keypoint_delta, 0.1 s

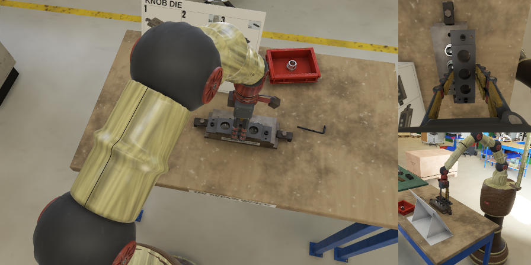R 109 877 492, -1 100 -1, -19 -1 -98, 55. Base. Camera 968, -2 88 47, 100 2 0

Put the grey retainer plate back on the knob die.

R514498527500500492503501511 B500500500
